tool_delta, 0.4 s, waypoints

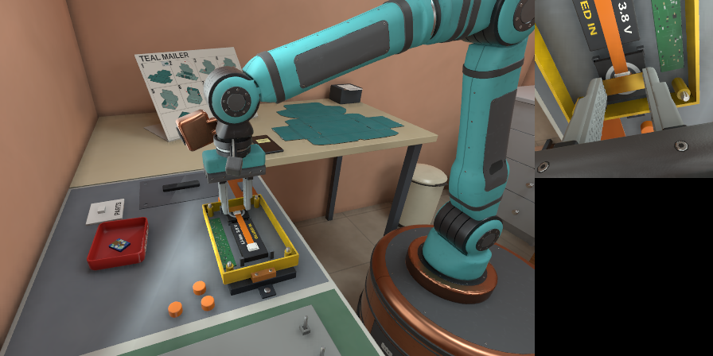R -57 347 499, 1 100 0, -94 1 -34, 35. Base. Camera 395, 1 49 87, 100 -2 0

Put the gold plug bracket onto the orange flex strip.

R500500504500500500465 B499500500
